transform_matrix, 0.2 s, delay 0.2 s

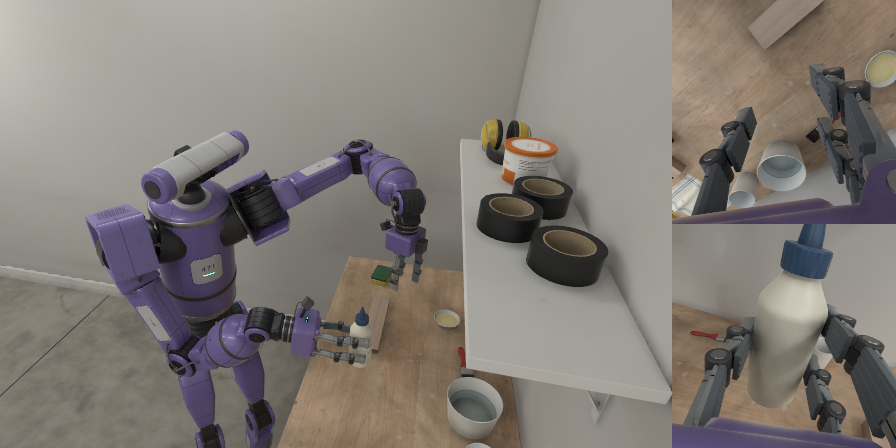R 476 244 284, 57 81 -15, 81 -58 0, 53. L 350 477 301, 0 -1 -100, -33 94 -1, 60. Camera 1105 -213 1064, -74 45 -50, 52 85 0
right matrix: 0.084 0.814 0.574 0.476 0.118 -0.580 0.806 0.244 0.989 0.000 -0.145 0.284; gripper: 0.053
left matrix: -0.944 -0.330 0.003 0.350 -0.330 0.944 -0.006 0.477 -0.001 -0.007 -1.000 0.301; gripper: 0.060

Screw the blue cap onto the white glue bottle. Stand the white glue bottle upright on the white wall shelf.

right matrix: 0.086 0.787 0.611 0.513 0.106 -0.617 0.780 0.244 0.991 -0.002 -0.136 0.379; gripper: 0.045
left matrix: -0.937 -0.350 -0.002 0.343 -0.350 0.937 0.001 0.496 0.001 0.002 -1.000 0.306
